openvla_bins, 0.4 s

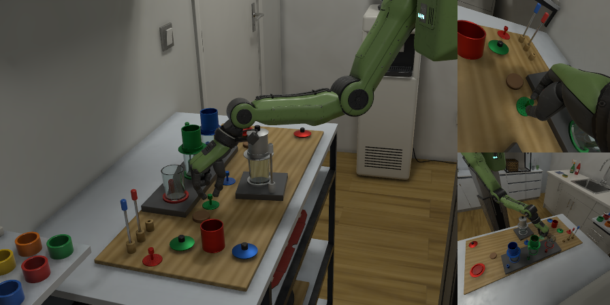R -49 105 1349, 7 90 43, -94 20 -27, 6, tips 16 32 124, 16 62 124, 6 43 72, -10 40 64. Base. Camera 709, -6 -90 -42

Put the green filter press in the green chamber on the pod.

128 128 128 128 128 128 3 128 132 129 128 124 129 128 128 130 128 128 129 128 128 128
